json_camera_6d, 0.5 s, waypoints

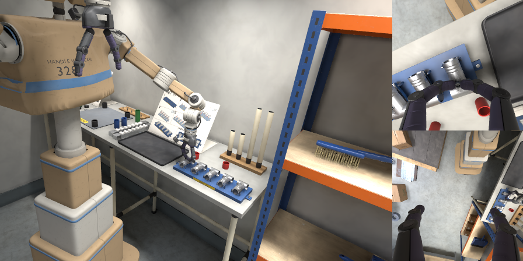R -255 -168 660, -11 91 39, 38 -32 87, 126, tips 0 -74 146, 0 74 147. L -45 147 1245, -11 92 39, -54 -38 75, 6, tips 0 12 129, 0 -10 130. Base. Camera 670, 10 -92 -39
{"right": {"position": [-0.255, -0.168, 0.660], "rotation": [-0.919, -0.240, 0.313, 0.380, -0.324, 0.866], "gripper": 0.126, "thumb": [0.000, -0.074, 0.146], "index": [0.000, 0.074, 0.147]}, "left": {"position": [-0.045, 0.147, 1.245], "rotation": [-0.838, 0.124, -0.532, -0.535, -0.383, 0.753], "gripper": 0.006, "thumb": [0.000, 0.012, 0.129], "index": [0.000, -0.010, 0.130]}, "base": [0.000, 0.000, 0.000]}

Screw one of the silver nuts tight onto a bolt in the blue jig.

{"right": {"position": [-0.256, -0.168, 0.660], "rotation": [-0.919, -0.241, 0.313, 0.381, -0.325, 0.866], "gripper": 0.126, "thumb": [0.000, -0.074, 0.146], "index": [0.000, 0.074, 0.147]}, "left": {"position": [-0.045, 0.147, 1.245], "rotation": [-0.852, -0.287, 0.438, 0.511, -0.278, 0.813], "gripper": 0.000, "thumb": [0.000, 0.007, 0.127], "index": [0.000, -0.004, 0.126]}, "base": [0.000, 0.000, 0.000]}
